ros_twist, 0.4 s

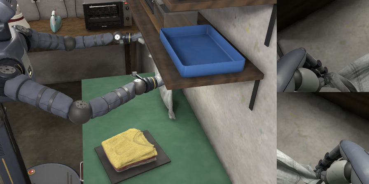R 815 -152 1097, 74 27 -61, 62 9 78, 0, tips 15 37 125, 21 49 125, 7 49 126, -13 47 122, -28 49 109. L 815 273 1097, 73 -29 -61, -62 9 -78, 0, tips 15 -41 124, 23 -51 126, 2 -46 125, -13 -47 122, -28 -48 109. Base. Camera 387 -1309 1856, 17 81 -56, 98 -22 -2

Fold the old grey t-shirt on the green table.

right_twist: {linear: {x: -0.078, y: -0.001, z: -0.062}, angular: {x: -0.01, y: 0.12, z: 0.03}}
right_gripper: {position: 0.000}
right_thumb: {thumb_x: 0.000, thumb_y: 0.000, thumb_z: 0.000}
right_index: {index_x: 0.000, index_y: 0.000, index_z: 0.000}
right_middle: {middle_x: 0.000, middle_y: 0.000, middle_z: 0.000}
right_ring: {ring_x: 0.000, ring_y: 0.000, ring_z: 0.000}
right_little: {little_x: 0.000, little_y: 0.000, little_z: 0.000}
left_twist: {linear: {x: -0.078, y: 0.002, z: -0.064}, angular: {x: 0.02, y: 0.13, z: -0.15}}
left_gripper: {position: 0.000}
left_thumb: {thumb_x: 0.000, thumb_y: 0.000, thumb_z: 0.000}
left_index: {index_x: 0.000, index_y: 0.000, index_z: 0.000}
left_middle: {middle_x: 0.000, middle_y: 0.000, middle_z: 0.000}
left_ring: {ring_x: 0.000, ring_y: 0.000, ring_z: 0.000}
left_little: {little_x: 0.000, little_y: 0.000, little_z: 0.000}
cmd_vel: {linear: {x: 0.000, y: 0.000}, angular: {z: 0.000}}
